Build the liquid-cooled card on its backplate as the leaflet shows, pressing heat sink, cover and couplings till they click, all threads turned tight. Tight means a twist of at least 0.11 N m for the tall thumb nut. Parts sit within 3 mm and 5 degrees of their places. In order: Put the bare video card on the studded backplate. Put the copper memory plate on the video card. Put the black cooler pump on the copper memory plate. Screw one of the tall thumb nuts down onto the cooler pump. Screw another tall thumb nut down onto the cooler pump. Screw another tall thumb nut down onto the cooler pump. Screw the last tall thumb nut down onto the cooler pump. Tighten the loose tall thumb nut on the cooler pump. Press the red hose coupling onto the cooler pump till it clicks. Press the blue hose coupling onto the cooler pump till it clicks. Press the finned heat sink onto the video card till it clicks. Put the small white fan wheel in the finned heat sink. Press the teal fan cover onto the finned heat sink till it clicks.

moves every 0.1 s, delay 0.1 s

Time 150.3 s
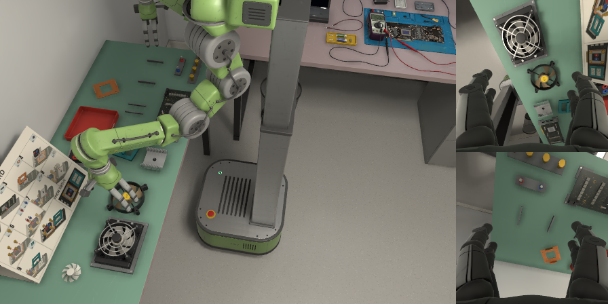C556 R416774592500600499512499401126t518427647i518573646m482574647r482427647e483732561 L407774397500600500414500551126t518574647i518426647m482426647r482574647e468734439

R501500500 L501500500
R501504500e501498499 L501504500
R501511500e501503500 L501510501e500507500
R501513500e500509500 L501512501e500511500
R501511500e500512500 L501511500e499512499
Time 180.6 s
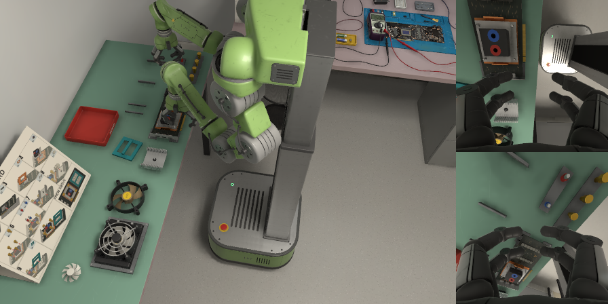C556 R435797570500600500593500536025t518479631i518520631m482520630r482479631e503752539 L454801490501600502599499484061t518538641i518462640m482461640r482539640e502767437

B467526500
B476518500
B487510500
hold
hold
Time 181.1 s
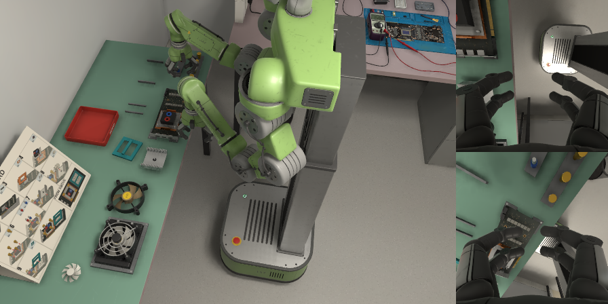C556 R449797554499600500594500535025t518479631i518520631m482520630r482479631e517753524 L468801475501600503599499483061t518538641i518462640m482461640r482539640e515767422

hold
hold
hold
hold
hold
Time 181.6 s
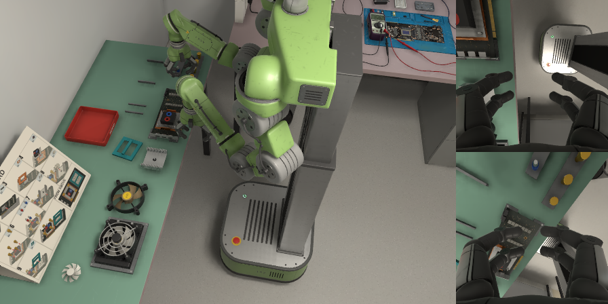C556 R448798556500600500594500535025t518479631i518520631m482520630r482479631e516753524 L467801476502600502599499483061t518538641i518462640m482461640r482539640e515767422

hold
hold
hold
R507507508499497500500 L492497490
R515516517498493499500 L483495479500499500500
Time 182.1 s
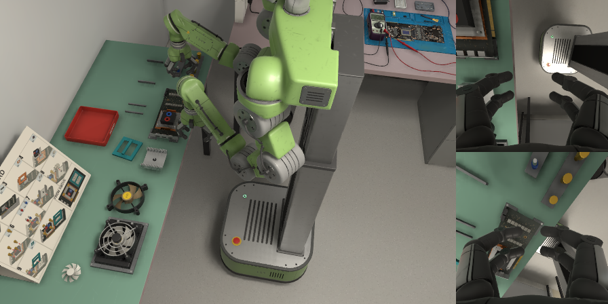C556 R448798556500600500594500535025t518479631i518520631m482520630r482479631e516753524 L467801476502600502599499483061t518538641i518462640m482461640r482539640e515767422

R522525526496489498500 L472496468499498501500
R523530531496487498500 L463498460499498501500
R517528523497490498500 L459498456499498501500
R509522510499495499500 L459498453499497501500
R503512503 L461497451498496501500
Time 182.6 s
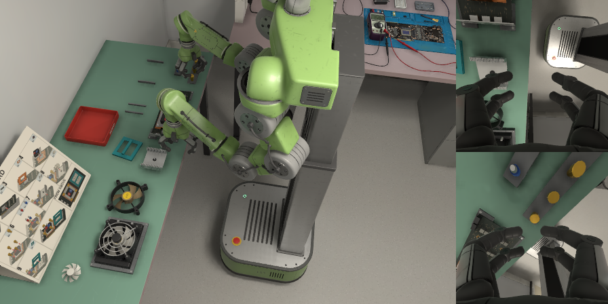C556 R458811568504600493586500552026t518479631i518520631m482520630r482479631e518756528 L450800458501600502599499486061t518538641i518462640m482461640r482539640e512764421

R501505500 L465497449498495501500
R501501498 L469497446499494501500
L471497445499493501500
R501500499 L473497444499493501500
L476497445499493501500
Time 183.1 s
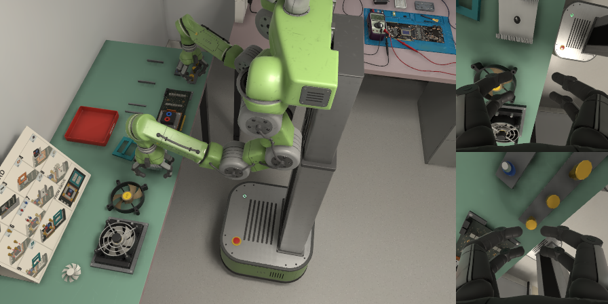C556 R458815569504600494585500553026t518479631i518520631m482520630r482479631e518757528 L431799430501600501600499496061t518538641i518462640m482461640r482539640e502762419

L482497455499494501500
L487498468499495501500
R501499500 L494499483
L499499494
hold
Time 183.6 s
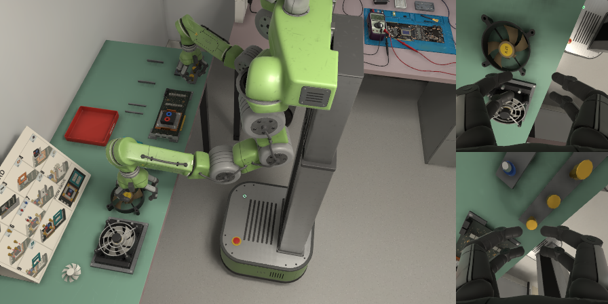C556 R458815569504600494585500553026t518479631i518520631m482520630r482479631e518757528 L422798409500600501600500506061t518538641i518462640m482461640r482539640e494761415

hold
hold
hold
R501508500
R501515500 L501499500
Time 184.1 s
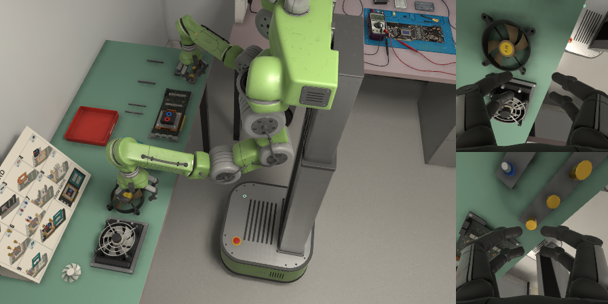C556 R458815569504600494585500553026t518479631i518520631m482520630r482479631e518757528 L422798409500600500600500506061t518538641i518462640m482461640r482539640e494761415

R501510500
R501502500500500500500
hold
hold
Rt500504500i500497500m500497500r500503500
Rt500506500i500495500m500495500r500505500
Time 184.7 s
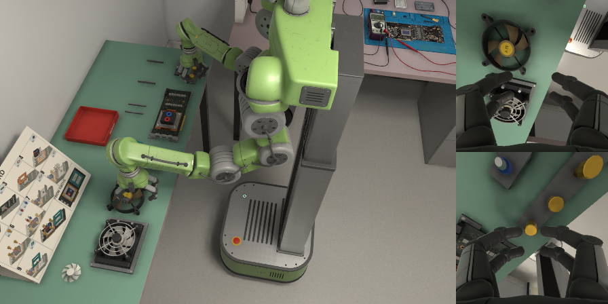C556 R458819569504600494585500553026t518479631i518520631m482520630r482479631e518759528 L422798409500600500600500506061t518538641i518462640m482461640r482539640e494761415

R500500499i500495500r500505500
Rt500504500i500495500m500495500r500505500
Rt500498500i500495500m500495500r500505500
Ri500500499m500495500r500505500
Ri500501499m500495500r500505500
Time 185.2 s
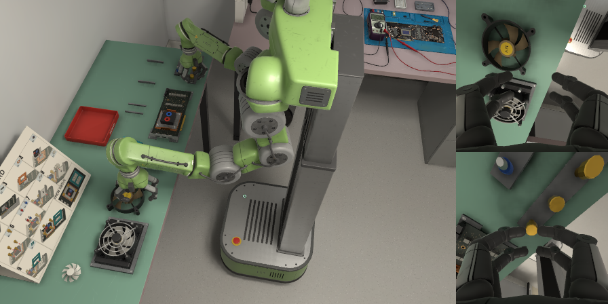C556 R458819569504600494585500553016t518483631i518515631m482513630r482487631e518759528 L422798409500600500600500506061t518538641i518462640m482461640r482539640e494761415

Rm500495500r500505500
Rm500495500r500505500
R501499500m500495500r500505500
Rt500503499i500498500m500499499r500502499
Rt500506498i500494498m500495497r500505497
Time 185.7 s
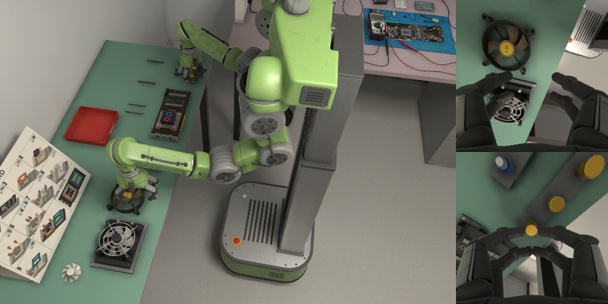C556 R458819569504600494585500553018t518482631i518516630m482507631r482493631e518759528 L422798409500600500600500506061t518538641i518462640m482461640r482539640e494761415

Rt500506500i500496501m500497500r500503500
Rt500502500i500499500m500499500r500502500
Rt500503498i500495497m500495497r500505497
hold
Rt500505498i500493497m500494497r500507496
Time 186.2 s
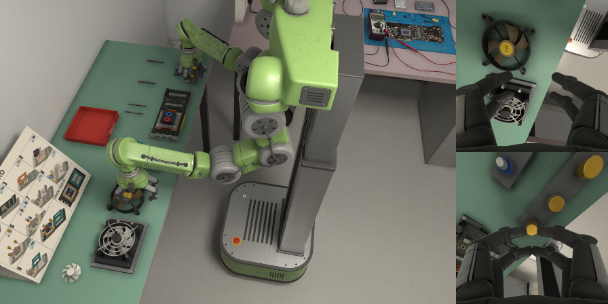C556 R458819569504600494585500553014t518485630i518515630m482506630r482494631e518759528 L422798409500600500600500506061t518538641i518462640m482461640r482539640e494761415

Rr500506497
hold
Rm500494497r500506497
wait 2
R501486499
R500473495500498500500
R495471481500490500500i500492496m500493497r500507497
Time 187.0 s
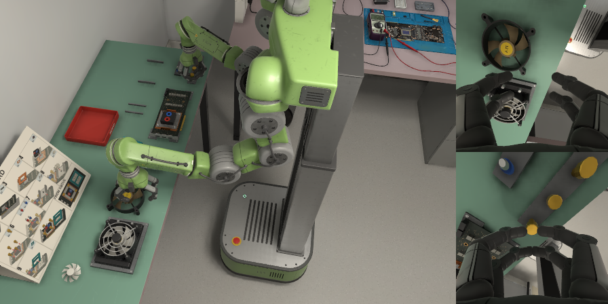C556 R458815569504600494585500553014t518486631i518516631m482506630r482494631e518758528 L422798409500600500600500506061t518538641i518462640m482461640r482539640e494761415

R491477465500482500500t500505497i500491495m500492496r500508496
R488486454500477500500t500506497i500489495m500491495r500509495
R488494450499474500500
R489498449499472500500t500508496i500488494m500490494r500511494
R489499449499471500500i500487493m500489493r500512493
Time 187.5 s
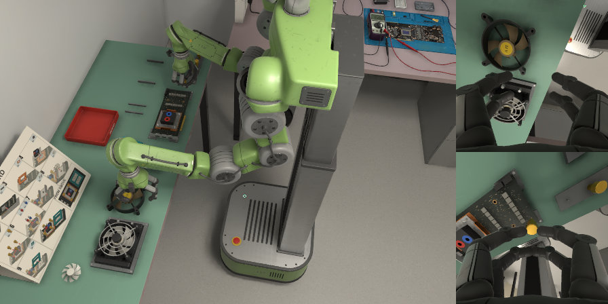C556 R453807550506600496562500578014t518486631i518515631m482506631r482494631e520754522 L422798409500600500600500506061t518538641i518462640m482461640r482539640e494761415

R491499450499470500500
R493499450499470500500
R495499450499470500500
R496499451499469501500
R497499452499469501500
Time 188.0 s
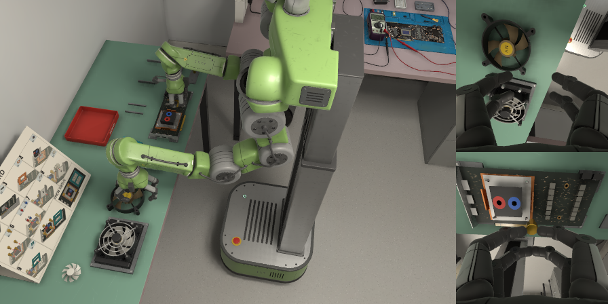C556 R448807522508600500510499600014t518486632i518515631m482506631r482495631e520752516 L422798409500600500600500506061t518538641i518462640m482461640r482539640e494761415

R497501455499472500500
R498507470499481500500
R499512486499490500500
R501510496
R501504499
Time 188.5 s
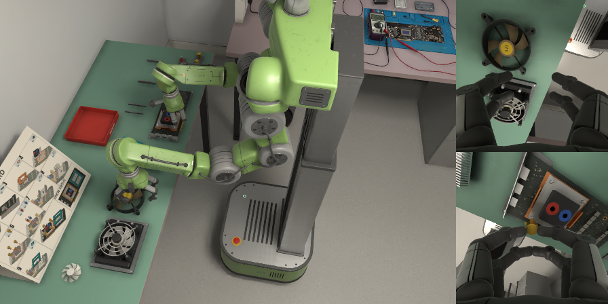C556 R447810503507600503467500595014t518486632i518515631m482506631r482495631e519752512 L422798409500600500600500506061t518538641i518462640m482461640r482539640e494761415

R501502501
R501501501500500501500
hold
hold
hold
hold
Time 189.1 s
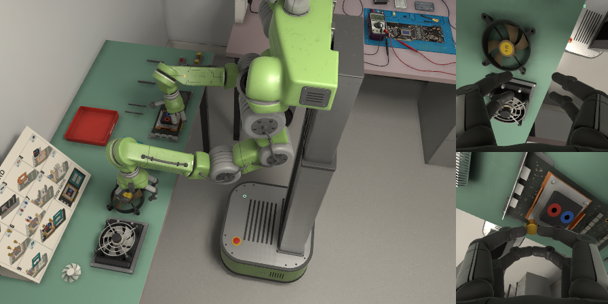C556 R447811503507600502467500594014t518486632i518515631m482506631r482495631e519753512 L422798409500600500600500506061t518538641i518462640m482461640r482539640e494761415

hold
hold
R500500500
R500500501
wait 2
R501501501
R501503501
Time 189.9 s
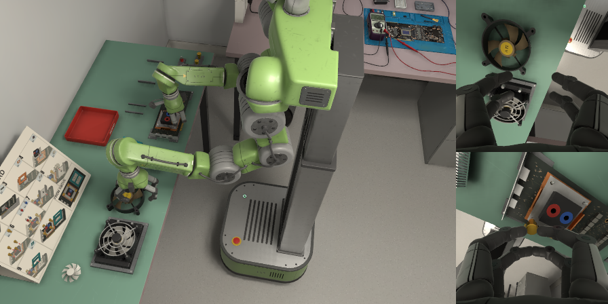C556 R446811503507600502467500594014t518486632i518515631m482506631r482495631e519753512 L422798409500600500600500506061t518538641i518462640m482461640r482539640e494761415

R501504500
R501504500
R501504500
R500504500
R500504500
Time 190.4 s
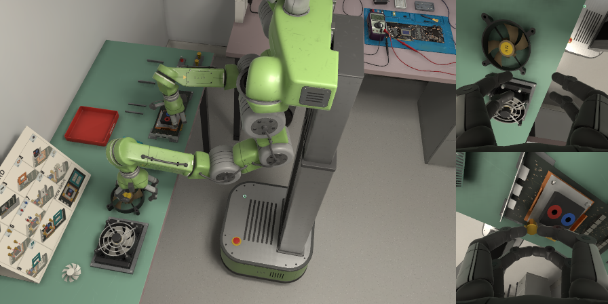C556 R446814503507600502467500594014t518486632i518515631m482506631r482495631e519754512 L422798409500600500600500506061t518538641i518462640m482461640r482539640e494761415

R501505500
hold
R501499500
hold
hold
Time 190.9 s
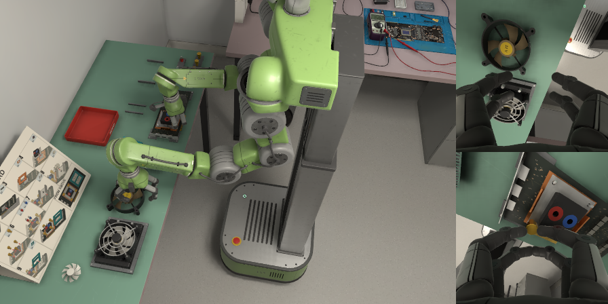C556 R446815503507600502467500594014t518486632i518515631m482506631r482495631e519755512 L422798409500600500600500506061t518538641i518462640m482461640r482539640e494761415

hold
hold
hold
R502501500500509500500
R502502498500522500500
R502502495500538500500
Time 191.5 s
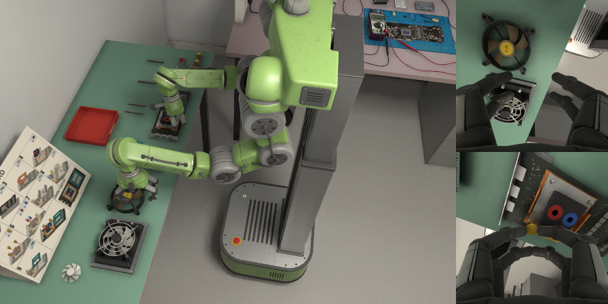C556 R446815503507600502477500597014t518486631i518515631m482506631r482495631e519755512 L422798409500600500600500506061t518538641i518462640m482461640r482539640e494761415

R501502493500551499500
R499502493500557499500
R497502493500559500500
R496502494500559500500
R494501495500559499500
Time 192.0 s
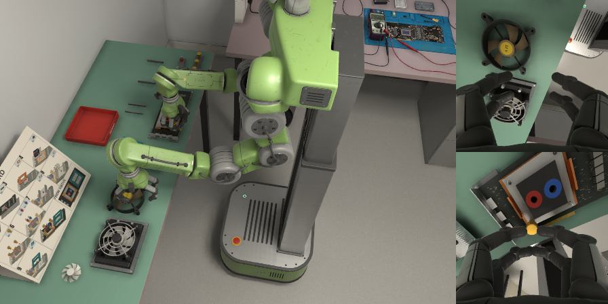C556 R445815498505600495568500573014t518486631i518515631m482506631r482495631e518760512 L422798409500600500600500506061t518538641i518462640m482461640r482539640e494761415

R493502497500559499500
R493502499500559500500
R492501501500559500500
R493501503500558500500
R493501504500558500500
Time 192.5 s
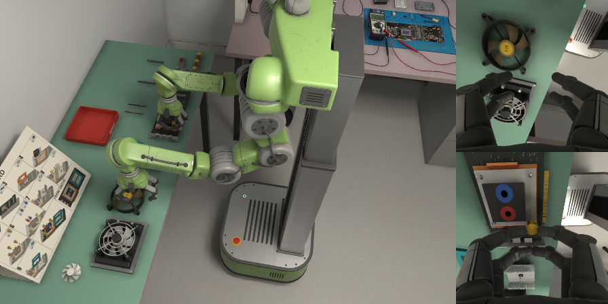C556 R441815497498600493596500472014t518486631i518515631m482506631r482495631e517766511 L422798409500600500600500506061t518538641i518462640m482461640r482539640e494761415

R494501506500559500500
R495501508500559500500
R497501509500559500500
R499501509500558500500
R501501509500558500500
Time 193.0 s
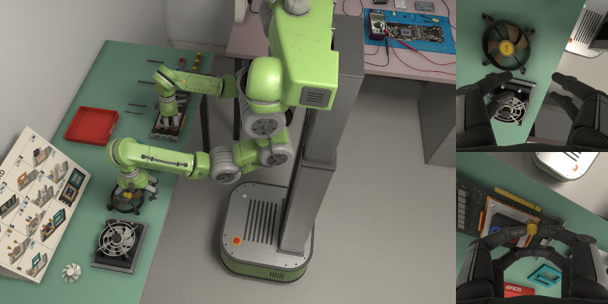C556 R437815501493600499518500402014t518486631i518515631m482506631r482495631e516770511 L422798409500600500600500506061t518538641i518462640m482461640r482539640e494761415

R502501509500559500500
R504501509501559500500
R506501508501559500500
R507501507500558500500
R509501505500558500500
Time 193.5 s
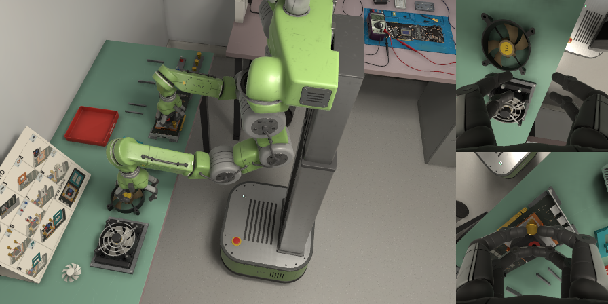C556 R439815505496600505420500440014t518486631i518515631m482506631r482495631e515773511 L422798409500600500600500506061t518538641i518462640m482461640r482539640e494761415

R509501504501559500500
R510501502501559500500
R509501500500556500500
R507501499500542500500
R504501500500525500500
